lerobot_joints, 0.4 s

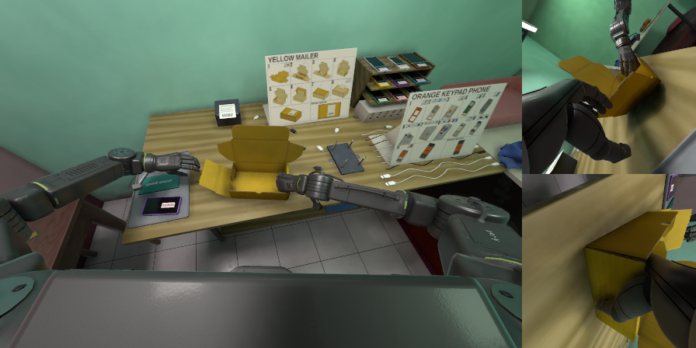R joints 46 47 -85 113 21 -40 -27, 468 -92 20, 70 -13 -70, -6 97 -24, 4, tips 13 30 104, 17 48 105, 3 46 104, -10 43 102, -23 44 92. L joints 49 65 -78 79 160 -56 -121, 474 267 73, 22 -50 -84, -4 86 -52, 54, tips 13 -6 104, 18 -73 105, 4 -73 105, -10 -73 102, -23 -75 92. Torso joints 754. Base. Head 1 57. Camera 122 3 611, 54 1 -84, 1 -100 0
{"right_j1.pos": 45.9, "right_j2.pos": 47.1, "right_j3.pos": -84.5, "right_j4.pos": 113.4, "right_j5.pos": 20.9, "right_j6.pos": -39.6, "right_j7.pos": -27.0, "right_grip.pos": 5, "right_thumb_x.pos": 12.7, "right_thumb_y.pos": 30.4, "right_thumb_z.pos": 103.9, "right_index_x.pos": 17.5, "right_index_y.pos": 48.0, "right_index_z.pos": 104.9, "right_middle_x.pos": 3.5, "right_middle_y.pos": 45.8, "right_middle_z.pos": 104.4, "right_ring_x.pos": -10.2, "right_ring_y.pos": 43.0, "right_ring_z.pos": 102.1, "right_little_x.pos": -22.6, "right_little_y.pos": 44.2, "right_little_z.pos": 91.6, "left_j1.pos": 48.6, "left_j2.pos": 65.2, "left_j3.pos": -77.8, "left_j4.pos": 79.2, "left_j5.pos": 159.7, "left_j6.pos": -56.3, "left_j7.pos": -121.1, "left_grip.pos": 67, "left_thumb_x.pos": 12.9, "left_thumb_y.pos": -6.1, "left_thumb_z.pos": 104.4, "left_index_x.pos": 17.7, "left_index_y.pos": -72.6, "left_index_z.pos": 105.0, "left_middle_x.pos": 3.7, "left_middle_y.pos": -72.8, "left_middle_z.pos": 105.4, "left_ring_x.pos": -10.4, "left_ring_y.pos": -73.2, "left_ring_z.pos": 102.2, "left_little_x.pos": -23.3, "left_little_y.pos": -75.0, "left_little_z.pos": 91.7, "t1.pos": 754.4, "forward.pos": 0.0, "left.pos": 0.0, "turn_left.pos": 0.0, "pan.pos": 0.8, "tilt.pos": 57.1}

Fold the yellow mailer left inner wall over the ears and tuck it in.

{"right_j1.pos": 45.3, "right_j2.pos": 47.2, "right_j3.pos": -84.6, "right_j4.pos": 112.9, "right_j5.pos": 20.0, "right_j6.pos": -38.6, "right_j7.pos": -27.2, "right_grip.pos": 0, "right_thumb_x.pos": 12.9, "right_thumb_y.pos": 58.8, "right_thumb_z.pos": 89.7, "right_index_x.pos": 16.5, "right_index_y.pos": 31.4, "right_index_z.pos": 97.0, "right_middle_x.pos": 3.8, "right_middle_y.pos": 40.6, "right_middle_z.pos": 102.1, "right_ring_x.pos": -9.9, "right_ring_y.pos": 41.7, "right_ring_z.pos": 101.6, "right_little_x.pos": -22.7, "right_little_y.pos": 44.6, "right_little_z.pos": 91.7, "left_j1.pos": 37.6, "left_j2.pos": 57.0, "left_j3.pos": -63.5, "left_j4.pos": 76.5, "left_j5.pos": 158.5, "left_j6.pos": -60.3, "left_j7.pos": -124.0, "left_grip.pos": 67, "left_thumb_x.pos": 12.7, "left_thumb_y.pos": -5.9, "left_thumb_z.pos": 104.4, "left_index_x.pos": 17.6, "left_index_y.pos": -72.7, "left_index_z.pos": 105.0, "left_middle_x.pos": 3.7, "left_middle_y.pos": -73.0, "left_middle_z.pos": 105.4, "left_ring_x.pos": -10.3, "left_ring_y.pos": -73.2, "left_ring_z.pos": 102.1, "left_little_x.pos": -23.3, "left_little_y.pos": -75.0, "left_little_z.pos": 91.8, "t1.pos": 753.4, "forward.pos": 0.0, "left.pos": 0.1, "turn_left.pos": 0.0, "pan.pos": 0.7, "tilt.pos": 57.1}
